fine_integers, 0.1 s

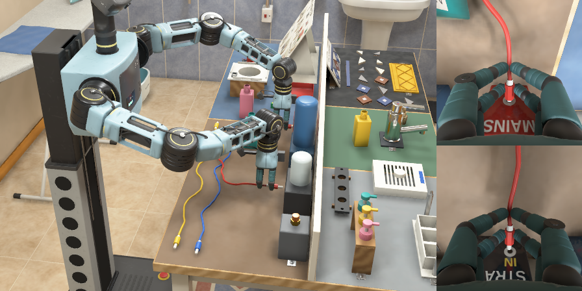R 543 -79 52, 1 1 -100, -2 100 1, 1, tips 18 -8 128, 19 9 128, -19 13 130, -19 -11 130. L 561 303 50, 0 0 -100, 0 100 0, 1, tips 19 8 129, 19 -9 129, -19 -12 131, -19 13 131. Base. Camera 650 -1605 1136, -14 84 -53, 99 16 0
54324,-7949,5180,-247,31349,97,148,1848,-845,12842,1857,922,12850,-1857,1260,12993,-1857,-1150,12977,56086,30309,4978,35,31376,-24,80,1864,848,12881,1857,-852,12884,-1857,-1169,13072,-1857,1317,13074,0,0,0

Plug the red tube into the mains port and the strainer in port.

55583,-7926,5123,-578,31238,121,0,1848,2407,10180,1857,-3582,8184,-1857,-3646,7927,-1857,3625,7947,56089,30302,4995,40,31372,-32,0,1865,-1731,11188,1857,2925,9838,-1857,3033,9673,-1857,-3070,9628,-21,10,-4
